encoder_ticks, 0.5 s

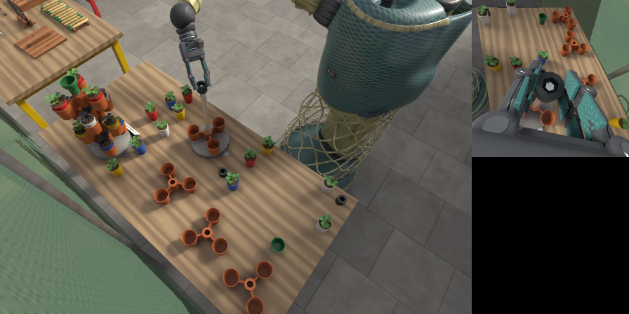R joints 115 54 72 107 134 51 -44, 732 -114 390, 9 71 -69, 99 -12 0, 36. Torso joints 580. Base. Camera 959 609 1129, -23 -45 -86, -89 46 0
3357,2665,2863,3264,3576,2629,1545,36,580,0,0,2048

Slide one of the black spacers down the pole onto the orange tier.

3277,2670,2830,3281,3533,2554,1501,26,580,0,0,2048
